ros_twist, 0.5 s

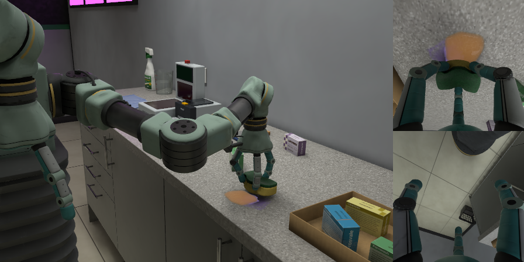R 451 40 1126, 0 0 -100, 0 100 0, 142, tips 0 -82 147, 71 41 147, -71 41 147. L 296 606 957, 2 3 -100, -86 -51 -3, 49, tips 0 32 146, 27 -14 146, -31 -18 147. Camera 1017 1 1391, -82 48 -30, 51 86 0

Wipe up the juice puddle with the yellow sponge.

right_twist: {linear: {x: 0.000, y: 0.000, z: 0.000}, angular: {x: 0.00, y: 0.00, z: 0.00}}
right_gripper: {position: 0.142}
right_thumb: {thumb_x: 0.000, thumb_y: 0.000, thumb_z: 0.000}
right_index: {index_x: 0.000, index_y: 0.000, index_z: 0.000}
right_middle: {middle_x: 0.000, middle_y: 0.000, middle_z: 0.000}
left_twist: {linear: {x: 0.002, y: 0.004, z: 0.000}, angular: {x: 0.00, y: 0.00, z: 0.00}}
left_gripper: {position: 0.035}
left_thumb: {thumb_x: 0.000, thumb_y: 0.000, thumb_z: 0.000}
left_index: {index_x: 0.000, index_y: 0.000, index_z: 0.000}
left_middle: {middle_x: 0.000, middle_y: 0.000, middle_z: 0.000}
